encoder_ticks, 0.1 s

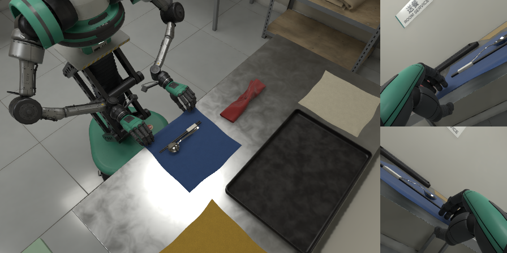R joints 36 45 -92 108 -55 -74 113, 445 -117 -1, 71 0 -70, 70 1 71, 23, tips 15 28 125, 21 66 125, 3 67 126, -13 66 122, -28 69 110. L joints 15 42 -66 110 -58 -61 102, 450 109 2, 67 -2 -74, -74 -2 -67, 33, tips 15 -23 124, 21 -71 125, 4 -71 125, -12 -72 122, -28 -74 109. Torso joints 291. Base. Camera 1022 -481 1042, -39 42 -82, 73 68 0
2455,2566,1004,3276,1420,1202,3331,23,15,28,125,21,66,125,3,67,126,-13,66,122,-28,69,110,2219,2525,1302,3296,1384,1352,3210,33,15,-23,124,21,-71,125,4,-71,125,-12,-72,122,-28,-74,109,291,0,0,2048

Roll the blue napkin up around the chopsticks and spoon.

2456,2565,1004,3274,1423,1204,3332,22,15,28,125,21,65,125,3,65,126,-13,67,122,-28,69,110,2231,2523,1313,3303,1446,1362,3167,42,15,-18,124,21,-76,125,4,-75,125,-12,-77,122,-28,-79,109,291,0,0,2048
